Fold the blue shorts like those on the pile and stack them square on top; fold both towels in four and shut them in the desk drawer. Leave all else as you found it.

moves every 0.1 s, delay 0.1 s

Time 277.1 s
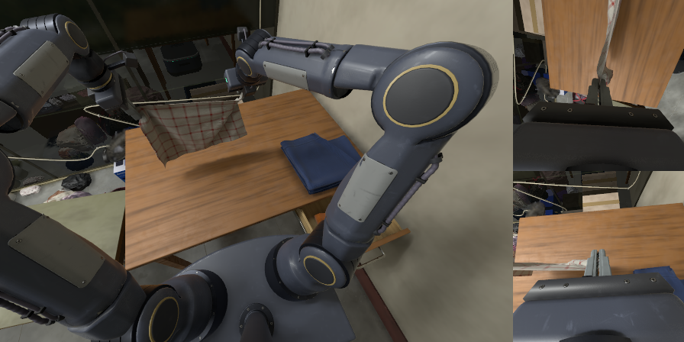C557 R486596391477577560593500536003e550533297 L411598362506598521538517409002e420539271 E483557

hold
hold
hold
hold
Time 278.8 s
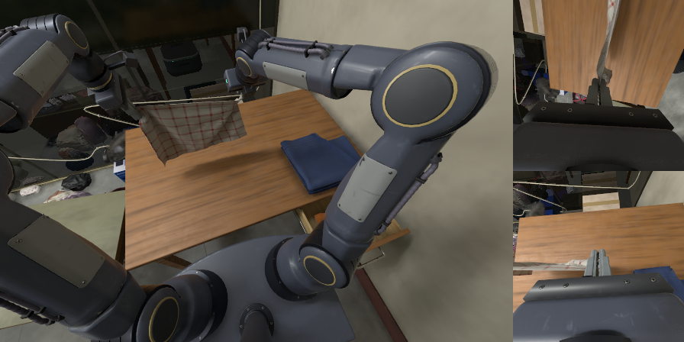C557 R486596391477577560593500536003e550533297 L411598362506598521538517409002e420539271 E483557

R496508498501498500500 L502494501503500501500
R494511497501497500500 L502491502504500501500
R492515496502496500500 L503489503504500502500
R491517496502495501500 L503487505505499502500
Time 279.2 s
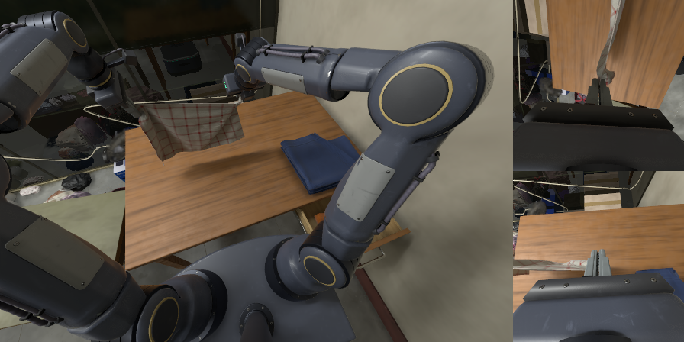C557 R485599390475576560592500539003e549533298 L411596362505597524538521410002e420538270 E483557

R489520495502495501500 L504485506506499502500
R488520495502494501500 L504483505507499502500
R487520495502494501500 L504482506508499503500
R486521494502494501500 L505481507508499503500
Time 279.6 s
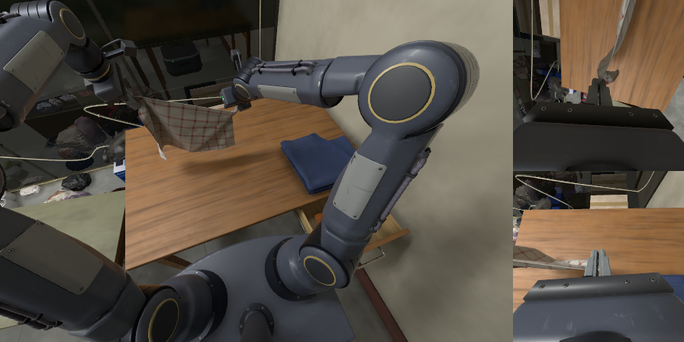C557 R480608389470574560589500545003e546534300 L412590365502595532538529412002e421537268 E483557

R485521494503493502500 L504480507508499503500
R485519494503493502500 L504479507509499503500
R487517494502493501500 L505479507509499504500
R486514495502493501500 L505479508509499504500
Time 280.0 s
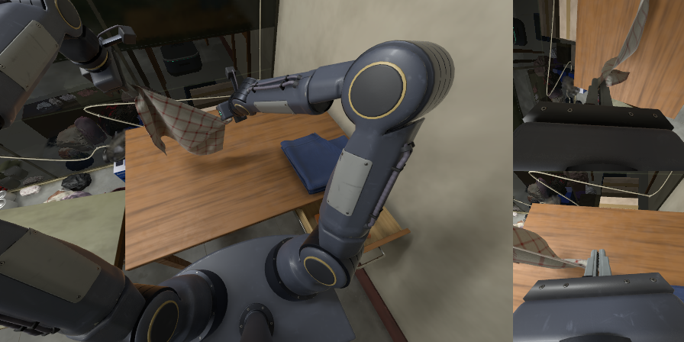C557 R473617387462571559584500554003e542535303 L414582369497590543538541417002e423535265 E483557

R484513494502493501500 L505479508509499503500
R481512493502493502500 L505479508509498503500
R479511492502492502500 L504479507509498503500
R476511490502491502500 L505480507508499503500
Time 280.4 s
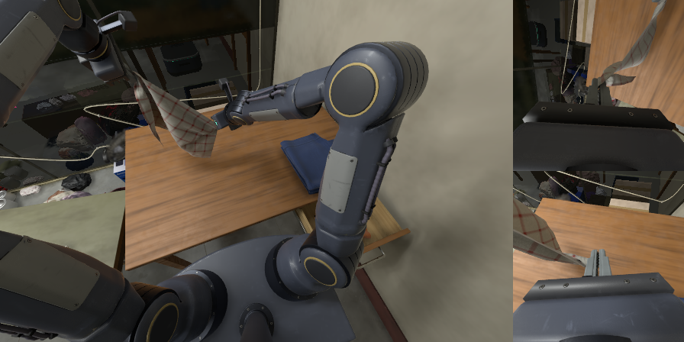C557 R466623385455568557578500562003e537536306 L416573372491583554537553424002e424534262 E483557

R473510490502490502500 L504481506508499503500
R473510490502490502500 L504483506507499503500
R474510490502490502500 L504485505506499502500
R474508490502490502500 L503486505506499502500
